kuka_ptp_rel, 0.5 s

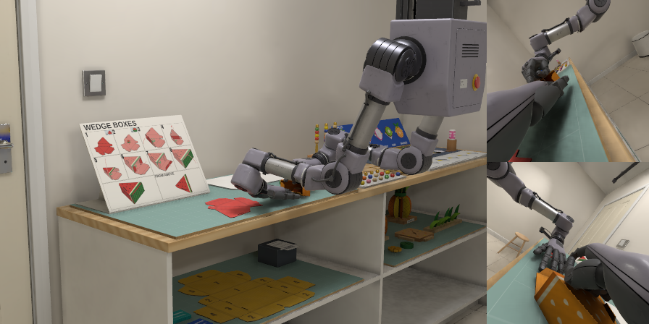R joints 14 -3 90 66 -82 -73, 504 -30 836, 13 56 -82, 19 79 58, 0, tips 33 79 93, 26 110 121, 5 39 64, -11 37 59, -27 36 54. L joints 17 1 81 59 -94 -83, 474 95 769, 0 -35 -94, -1 94 -35, 25, tips 56 -104 74, 30 -140 101, 5 -148 107, -20 -142 101, -44 -122 85. Torso joints 453. Base. Camera -736 1781 1297, 62 -77 -17, -78 -63 0

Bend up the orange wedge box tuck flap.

R: PTP_REL {A1 0.81, A2 0.77, A3 2.01, A4 0.34, A5 -1.55, A6 2.53}
R: SET_thumb({thumb_x -0.8, thumb_y -1.2, thumb_z 1.8})
R: SET_middle({middle_x 0.0, middle_y 1.4, middle_z 0.8})
L: PTP_REL {A1 -1.30, A2 -1.96, A3 8.16, A4 -4.57, A5 -3.97, A6 5.77}
L: GRIP(32.2)
L: SET_index({index_x -0.1, index_y -2.8, index_z -2.7})
L: SET_middle({middle_x 0.0, middle_y -7.1, middle_z -11.2})
L: SET_ring({ring_x -0.8, ring_y -1.1, ring_z -1.3})
